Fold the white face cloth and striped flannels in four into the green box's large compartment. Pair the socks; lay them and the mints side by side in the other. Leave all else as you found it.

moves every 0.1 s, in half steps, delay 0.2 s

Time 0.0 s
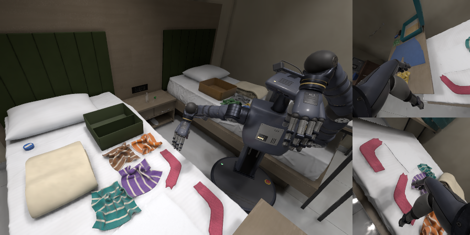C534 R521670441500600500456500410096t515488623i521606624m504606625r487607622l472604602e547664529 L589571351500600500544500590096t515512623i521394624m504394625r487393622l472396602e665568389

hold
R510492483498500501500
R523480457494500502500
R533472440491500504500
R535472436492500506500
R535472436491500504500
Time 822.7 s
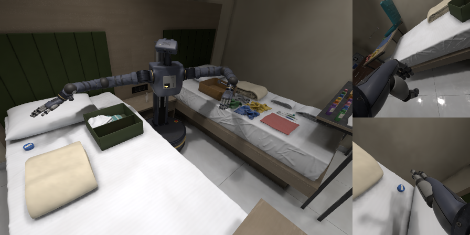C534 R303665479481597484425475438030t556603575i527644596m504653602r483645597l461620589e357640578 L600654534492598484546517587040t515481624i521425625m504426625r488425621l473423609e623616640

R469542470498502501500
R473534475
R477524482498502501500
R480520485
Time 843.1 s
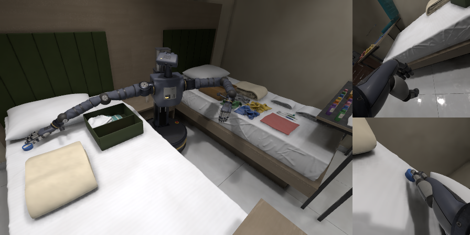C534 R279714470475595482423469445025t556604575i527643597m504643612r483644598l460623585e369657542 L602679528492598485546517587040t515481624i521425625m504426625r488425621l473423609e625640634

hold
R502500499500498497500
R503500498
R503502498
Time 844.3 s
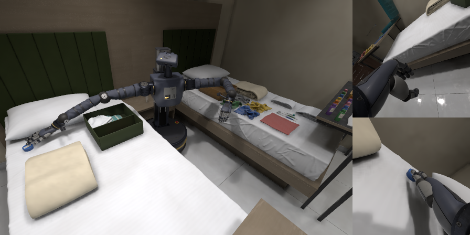C534 R281715468476596482423470443025t556604575i527643597m504643612r483644598l460623585e368655543 L602679528492598484546517587040t515481624i521425625m504426625r488425621l473423609e625640634

R509500499500498500500
R508500501
R508498501
R509498499
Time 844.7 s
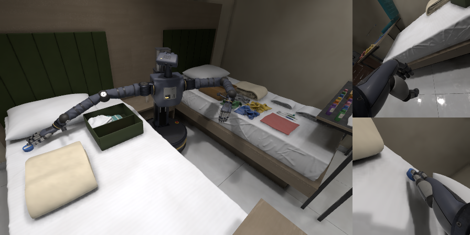C534 R283715468476595482423470443025t556604575i527643597m504643612r483644598l460623585e366654546 L602679528492598485546517587040t515481624i521425625m504426625r488425621l473423609e625640634

R508500497
R504500499
hold
hold
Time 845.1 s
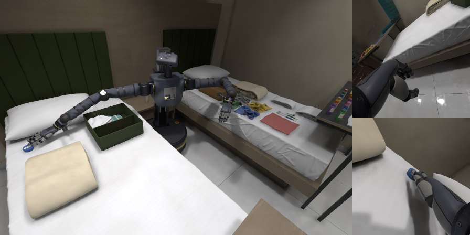C534 R285714468476595482424470443025t556604575i527643597m504643612r483644598l460623585e365653549 L602679528492598485546517587040t515481624i521425625m504426625r488425621l473423609e625640634

hold
R496500501500500503500
R490500500
R488500501498500504500
R488500501
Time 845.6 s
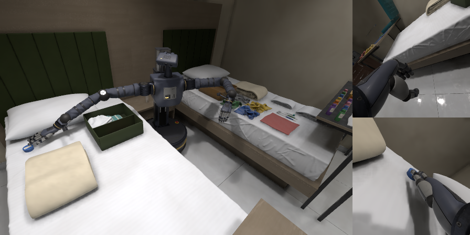C534 R284714468476595482424470443025t556604575i527643597m504643612r483644598l460623585e365653549 L602679528492598484546517587040t515481624i521425625m504426625r488425621l473423609e625640634

R490498500498502501500
R493500493498500501500
R494500492
R493500493500500503500
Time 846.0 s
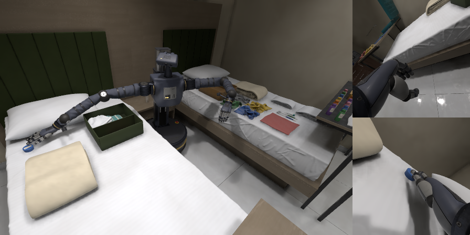C534 R282714468474595481424468443025t556604575i527643597m504643612r483644598l460623585e366654546 L602679528492598484546517587040t515481624i521425625m504426625r488425621l473423609e625640634

R493500493
R495500493498500501500
R500500493
R503500493
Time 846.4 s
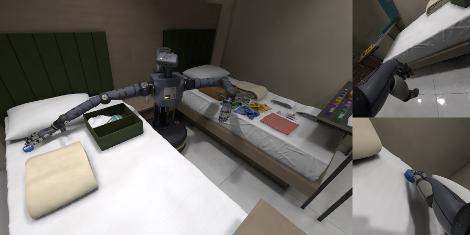C534 R280714467473594480425466444025t556604575i527643597m504643612r483644598l460623585e369657541 L602679528492598484546517587040t515481624i521425625m504426625r488425621l473423609e625640634

R504500495
R504500495500498500500
R504500495
R504500495
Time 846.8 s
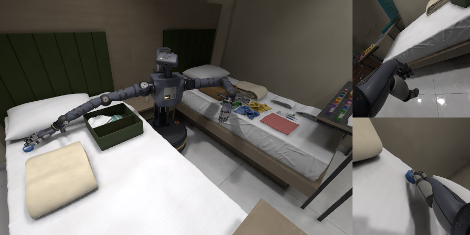C534 R281714465473594479425466444025t556604575i527643597m504643612r483644598l460623585e370659540 L602679528492598485546517587040t515481624i521425625m504426625r488425621l473423609e625640634

R505500494
R505500494
R505500494500498500500
R507498493
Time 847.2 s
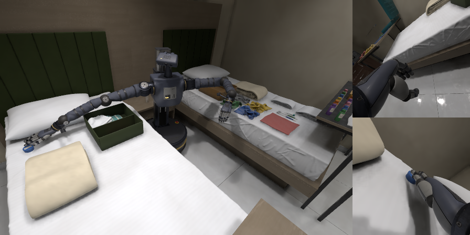C534 R281714464473594479425466443025t556604575i527643597m504643612r483644598l460623585e371659539 L602679528492598485546517587040t515481624i521425625m504426625r488425621l473423609e625640634

R507498493500498500500
R505500494
R504500492
R504500492498498501500
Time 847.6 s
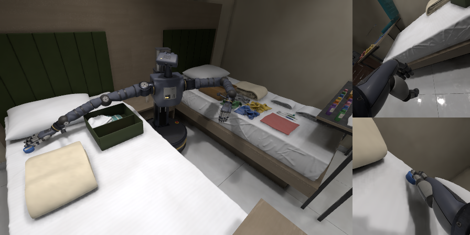C534 R283714463473594479426466442025t556604575i527643597m504643612r483644598l460623585e371659539 L602679528492598485546517587040t515481624i521425625m504426625r488425621l473423609e625640634

R505500494
R505498497
R505500494
R505500494500498500500
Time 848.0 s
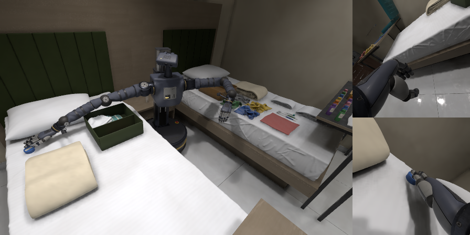C534 R284714461473594478427465441025t556604575i527643597m504643612r483644598l460623585e371659538 L602679528492598485546517587040t515481624i521425625m504426625r488425621l473423609e625640634

R507500493
R504500495
R503500498
R502500499
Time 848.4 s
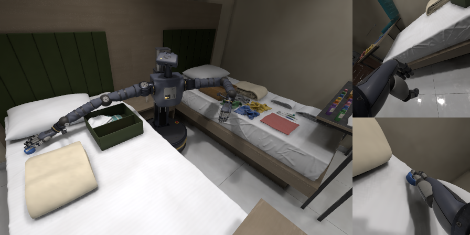C534 R285714460473594478427465441025t556604575i527643597m504643612r483644598l460623585e371658538 L602679528492598485546517587040t515481624i521425625m504426625r488425621l473423609e625640634

Rm501499500
hold
hold
R502500499502498499500
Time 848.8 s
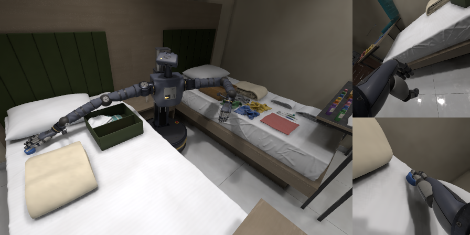C534 R285714459473594478427465441025t556604575i527643597m504642612r483644598l460623585e371658538 L602679528492598484546517587040t515481624i521425625m504426625r488425621l473423609e625640634

R504500495
R507500493500498500500
R507500493
R505498494
